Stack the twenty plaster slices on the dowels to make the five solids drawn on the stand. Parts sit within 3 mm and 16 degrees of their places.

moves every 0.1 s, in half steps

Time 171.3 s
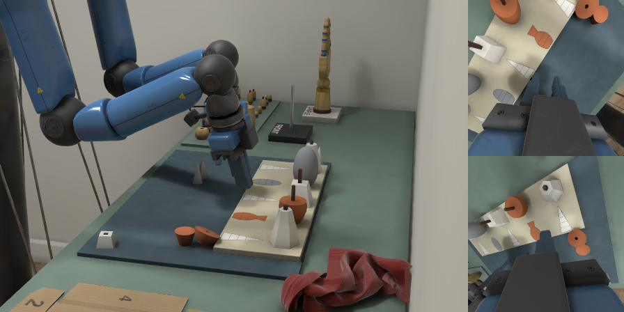C519 R506624576526596514458524413000e418597587 L497628619507593463402500481029e433598687

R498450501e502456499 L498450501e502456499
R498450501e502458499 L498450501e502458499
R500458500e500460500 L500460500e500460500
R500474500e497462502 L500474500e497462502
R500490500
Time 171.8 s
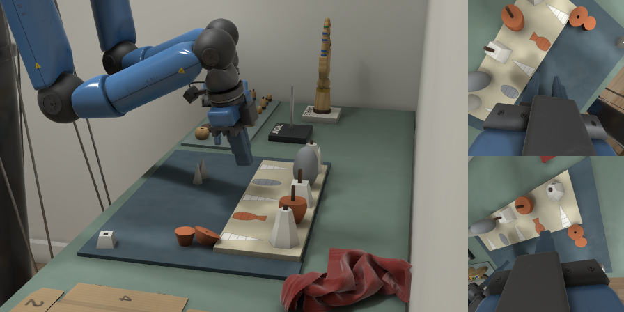C519 R506613576526596514458524413000e418585587 L497617619507593463402500481029e433587687

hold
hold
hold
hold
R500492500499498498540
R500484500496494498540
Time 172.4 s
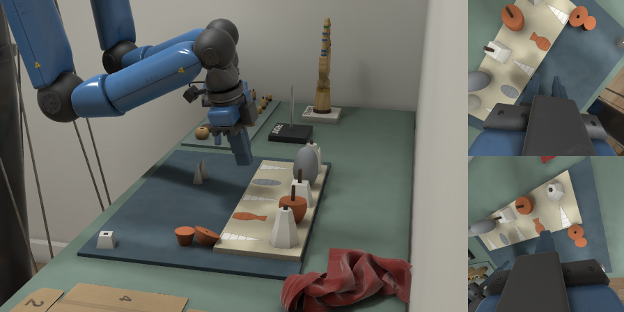C519 R506613576526596514458524413000e418585587 L497618619507593463402500481029e433586687

R497472499493488493540
R497460499491482489540
R490450495489478486540
R480448491488474484539
R467482485487472482500
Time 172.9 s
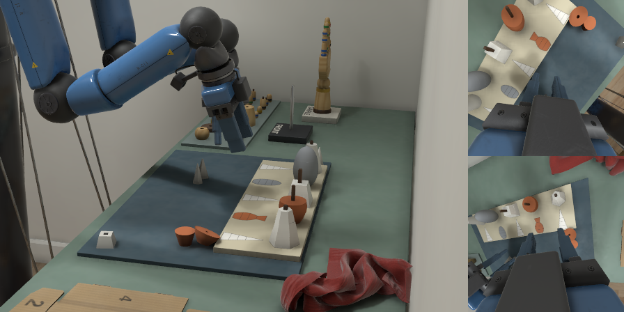C519 R503602575534593510477519405054e416585588 L497618619507593463402500481029e433586687

R459522481488470481500
R459544481490470480500
R463552483492470479500
R467556485492470479500
R470556486493470478500
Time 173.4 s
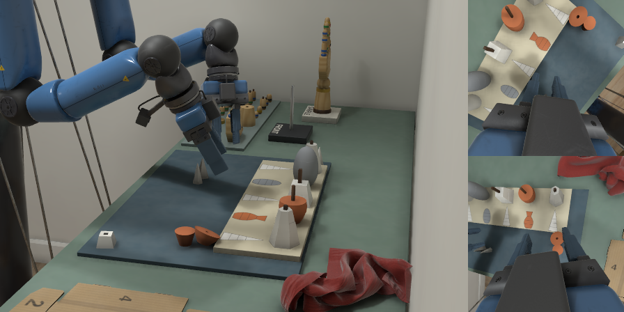C519 R493613570548587514508511401064e396588593 L497618619507593463402500481029e433586687

R470556486495470477500
R469556484495470477500
R469552484496470479500
R470550486499470479500
R473540487500474481500
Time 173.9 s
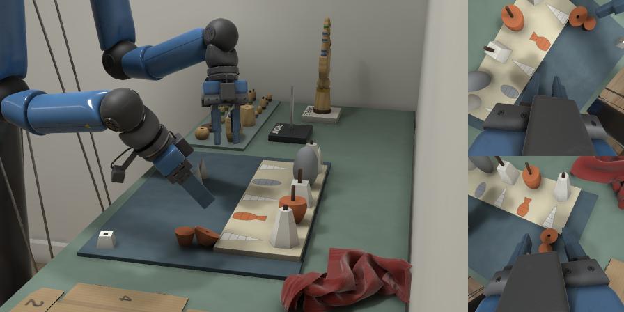C519 R486626567559577525535504406064e387588599 L497618619507593463402500481029e433586687

R474530488500480486500
R480518491499486491500
R488510496500492496500
R494502499501496497500
R499500498
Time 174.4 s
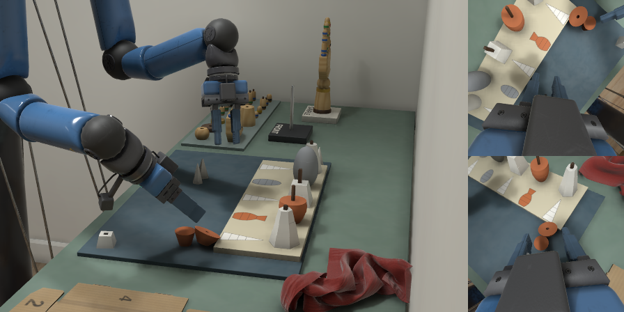C519 R480633564562570534548500412064e387588600 L497618619507593463402500481029e433586687

hold
R500500500
hold
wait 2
R501504502
R504508502498500501500
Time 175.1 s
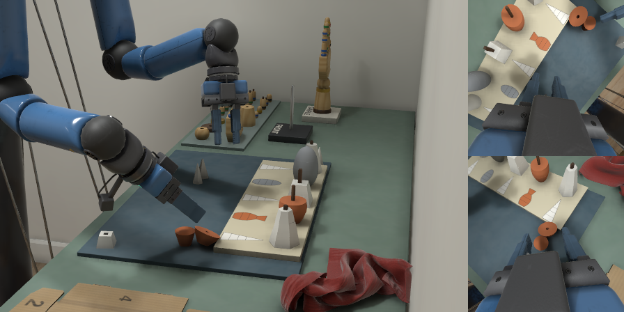C519 R480633564562570534548500412064e387588600 L497618619507593463402500481029e433586687

R509516504
R513522506
R517526508500498500500
R518528510
R518528510
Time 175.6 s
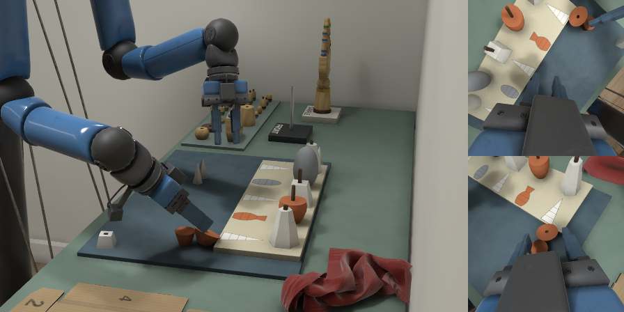C519 R484639566561571534549500413064e389588598 L497618619507593463402500481029e433586687

R518528510
R517526508
R514524508
R510516505
R506510506
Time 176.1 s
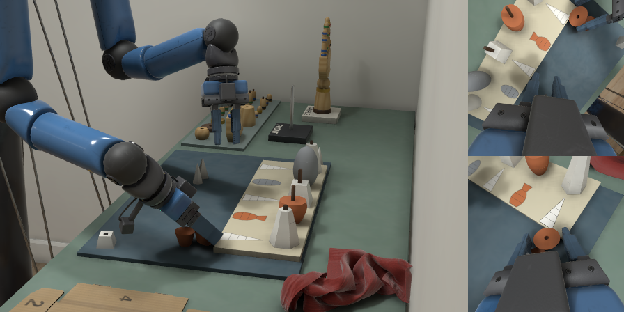C519 R488646568561571534549500413064e391588596 L497618619507593463402500481029e433586687

hold
R500500500
R499500498500500500494
hold
R500500500
hold
